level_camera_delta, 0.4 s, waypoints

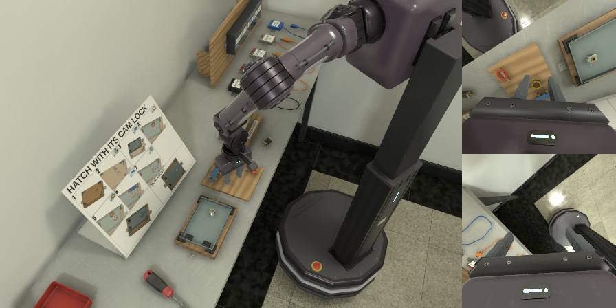R 601 988 1489, 0 100 0, 60 0 -80, 110. L 13 1093 792, 0 100 0, -82 0 -57, 38. Base. Camera 2025, 0 78 63, 100 -1 0

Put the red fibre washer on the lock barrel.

R500500500 L562505561500450500500 B500500500
